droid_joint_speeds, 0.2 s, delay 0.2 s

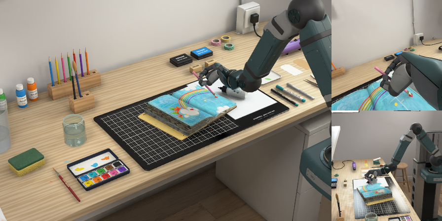R joints 88 31 123 -44 63, 121 -612 847, 56 -63 -54, -68 -72 13, 0, tips 18 37 106, 19 54 108, 6 45 63. Torso joints 478. Camera 1158 752 1832, -46 -70 -55, -83 56 -2

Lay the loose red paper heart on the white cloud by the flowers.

[0.00, -0.08, -0.03, 0.11, 0.00, 1.00, 0.000, 0.000, 0.000, 0.000, 0.000, 0.000, 0.000, 0.000, 0.000, 0.000]
